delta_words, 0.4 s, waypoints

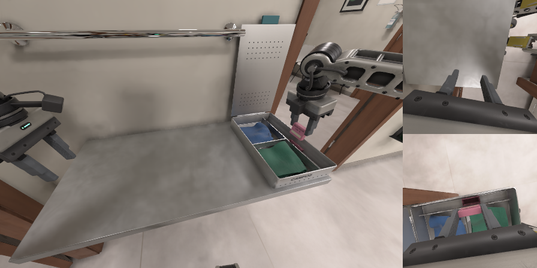R 335 264 365, 28 96 8, 26 0 -97, 49. L -326 249 195, 11 99 1, 9 0 -100, 51. Base. Head -6 39. Camera 371, 0 63 78, 100 0 0

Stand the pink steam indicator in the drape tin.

R right 16 away 1 cw 3 close 2 L right 0 B500500500 E500500
